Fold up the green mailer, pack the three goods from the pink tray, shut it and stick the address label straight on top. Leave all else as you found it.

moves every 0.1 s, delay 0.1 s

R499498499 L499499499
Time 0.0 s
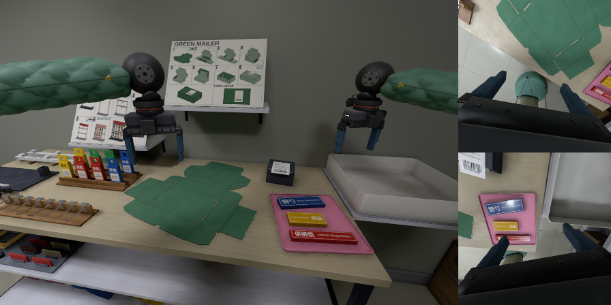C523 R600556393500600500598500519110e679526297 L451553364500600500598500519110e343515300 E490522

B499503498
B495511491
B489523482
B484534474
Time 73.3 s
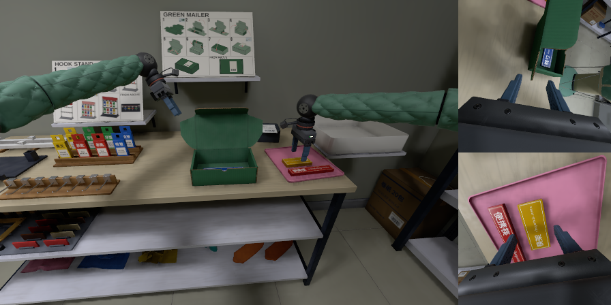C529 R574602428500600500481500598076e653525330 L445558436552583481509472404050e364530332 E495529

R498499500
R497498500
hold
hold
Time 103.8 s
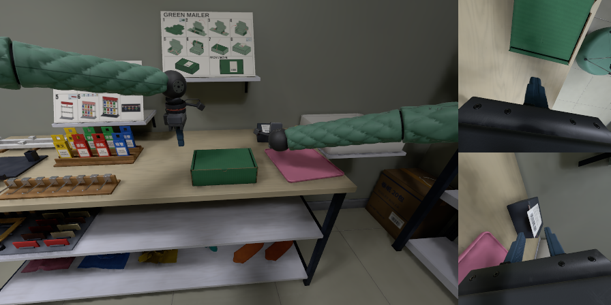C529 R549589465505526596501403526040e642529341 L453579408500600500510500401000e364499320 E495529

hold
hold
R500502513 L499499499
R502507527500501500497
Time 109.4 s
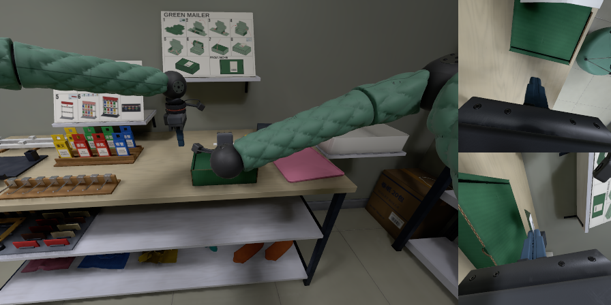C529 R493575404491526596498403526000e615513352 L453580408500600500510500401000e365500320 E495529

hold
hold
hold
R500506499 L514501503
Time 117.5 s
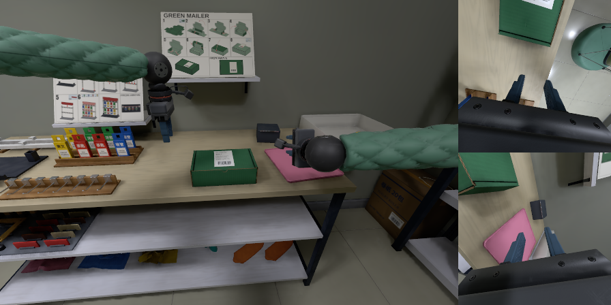C529 R551572399491536593496407536040e672525307 L446566395500600500510500401040e355494308 E495529

hold
hold
hold
hold
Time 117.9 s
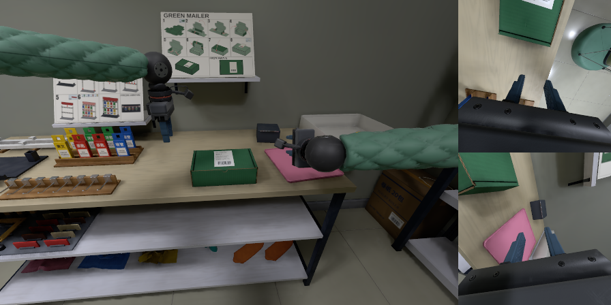C529 R551572399491536593496407536040e672525307 L446566395500600500510500401040e355494308 E495529

done
